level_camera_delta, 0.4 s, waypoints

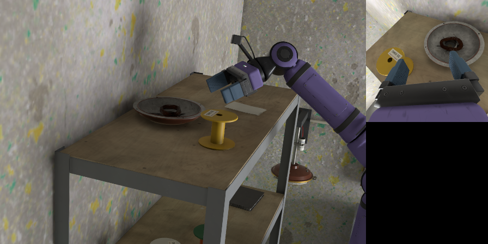R 123 377 1376, -85 43 -29, -32 1 95, 91. Camera 881, 2 32 95, 100 -7 0

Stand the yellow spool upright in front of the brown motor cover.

R579558419496486513500
